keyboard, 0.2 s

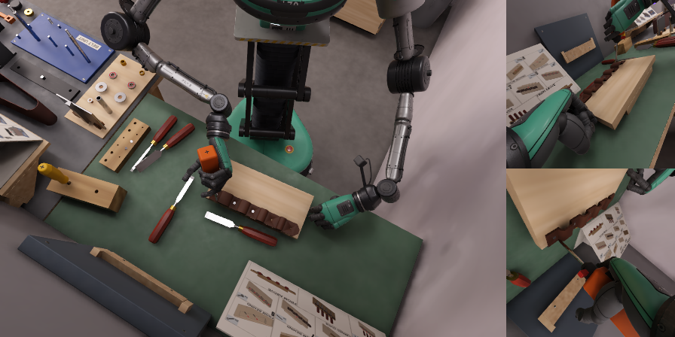R -111 749 204, -66 13 -74, 74 23 -63, 30, tips 16 4 124, 21 65 124, 5 31 89, -8 25 84, -19 22 85. L 209 880 174, -42 91 5, 81 34 48, 0, tips 21 -44 81, 18 -47 124, 6 -44 74, -10 -40 66, -22 -39 60. Base. Camera 1732, 3 94 33, 100 -4 0

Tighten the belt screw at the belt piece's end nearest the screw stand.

R> x15 index 0 1 -1 little -1 0 -1
